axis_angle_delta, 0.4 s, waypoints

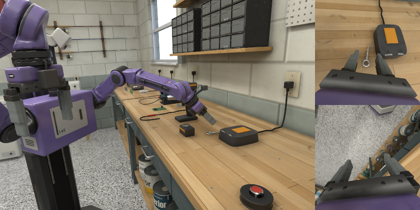R 529 -363 256, 0 0 -100, 0 100 0, 94. L 763 277 74, 57 36 -73, 53 -85 -1, 50. Camera 937 -610 383, -44 86 -25, 89 44 -6

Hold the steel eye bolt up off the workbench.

right position: -0.1 0.0 0.0
left position: 0.2 0.0 -0.6; rotation: -0.22 -0.97 -0.10 0.3
